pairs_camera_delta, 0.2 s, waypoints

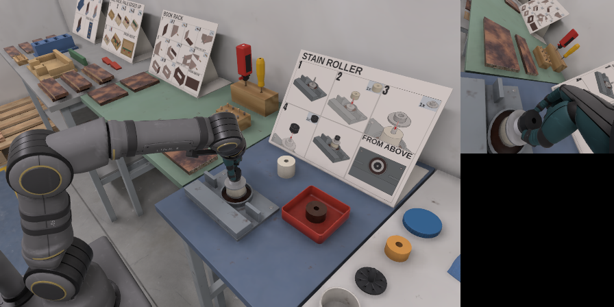R 10 45 832, 8 80 59, 20 -60 78, 17, tips 11 17 104, 13 57 105, 5 36 58. Base. Camera 630, -9 -79 -60

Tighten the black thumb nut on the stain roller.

position x=+0 y=+0 z=-1 rotation rx=+3.0 ry=+26.5 rz=+19.4 grip=-15 thumb thumb_x=+3 thumb_y=+18 thumb_z=-4 index index_x=+2 index_y=-15 index_z=-5 middle middle_x=+0 middle_y=+0 middle_z=-3 | base forward=+0 left=+0 turn_left=+0.0
